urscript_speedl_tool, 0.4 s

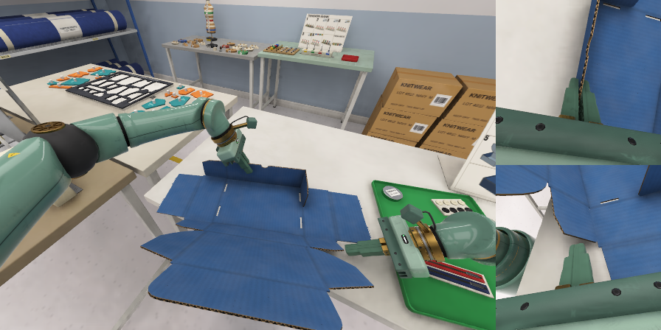R 244 453 183, -79 60 14, 17 -1 99, 0. L 2 424 424, 49 87 -8, -16 0 -99, 3. Base. Head 7 44. Camera 1287, 0 69 72, 100 0 0

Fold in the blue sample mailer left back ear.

speedl(in_tool([0.103, 0.059, 0.057, 0.01, -0.19, 0.01]), a=5) # right
rq_move(255) # right
speedl(in_tool([0.000, 0.000, 0.000, 0.00, 0.00, 0.00]), a=5) # left
rq_move(255) # left
set_base([0.000, 0.000, 0.000])
set_head([0.00, 0.00])
